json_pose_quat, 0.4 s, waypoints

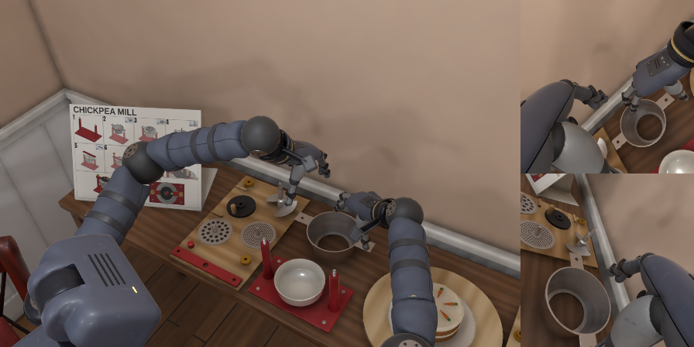R 679 8 160, 7 23 -97, 30 92 24, 96, tips 15 -12 123, 23 106 124, 6 106 125, -10 40 66, -22 39 60. L 586 65 328, 0 0 -100, -100 0 0, 96, tips 15 12 123, 23 -106 124, 6 -106 125, -10 -40 66, -22 -39 59. Camera -11 -473 1096, 49 56 -67, 70 -71 -9
{"right": {"position": [0.679, 0.008, 0.160], "rotation": [0.017, 0.157, 0.980, 0.121], "gripper": 0.096, "thumb": [0.015, -0.012, 0.123], "index": [0.023, 0.106, 0.124], "middle": [0.006, 0.106, 0.125], "ring": [-0.010, 0.040, 0.066], "little": [-0.022, 0.039, 0.060]}, "left": {"position": [0.586, 0.065, 0.328], "rotation": [0.000, 0.707, -0.707, 0.000], "gripper": 0.096, "thumb": [0.015, 0.012, 0.123], "index": [0.023, -0.106, 0.124], "middle": [0.006, -0.106, 0.125], "ring": [-0.010, -0.040, 0.066], "little": [-0.022, -0.039, 0.059]}}

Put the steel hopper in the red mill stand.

{"right": {"position": [0.680, 0.008, 0.147], "gripper": 0.070, "thumb": [0.015, 0.006, 0.124], "index": [0.024, 0.086, 0.126], "middle": [0.006, 0.089, 0.125], "little": [-0.021, 0.039, 0.061]}, "left": {"position": [0.602, 0.081, 0.280], "rotation": [-0.001, 0.653, -0.757, 0.021], "gripper": 0.070, "thumb": [0.015, -0.006, 0.124], "index": [0.024, -0.086, 0.126], "middle": [0.006, -0.089, 0.125], "little": [-0.022, -0.039, 0.060]}}
